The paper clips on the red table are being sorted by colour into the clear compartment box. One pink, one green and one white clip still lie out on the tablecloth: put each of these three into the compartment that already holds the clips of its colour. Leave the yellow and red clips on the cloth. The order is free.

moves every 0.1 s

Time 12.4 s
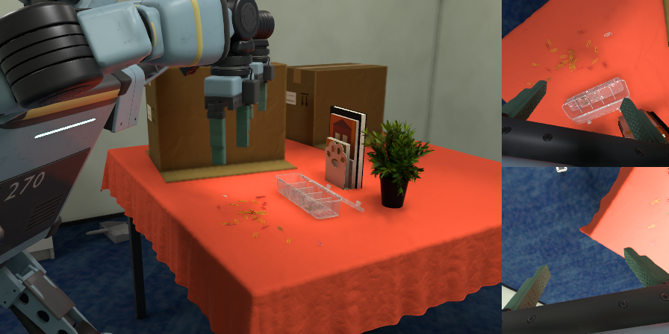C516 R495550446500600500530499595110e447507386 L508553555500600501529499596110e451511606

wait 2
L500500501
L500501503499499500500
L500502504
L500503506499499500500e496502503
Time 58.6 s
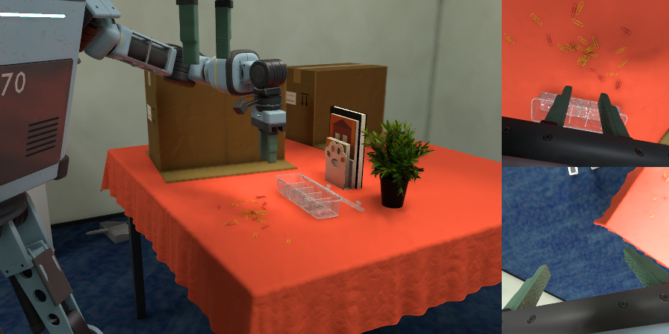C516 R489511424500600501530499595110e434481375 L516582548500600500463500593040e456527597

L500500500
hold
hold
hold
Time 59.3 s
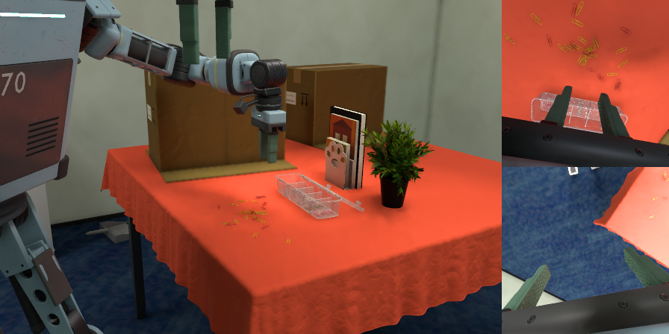C516 R489510424500600501530499595110e434481375 L516582548500600500463500593040e456527597

done
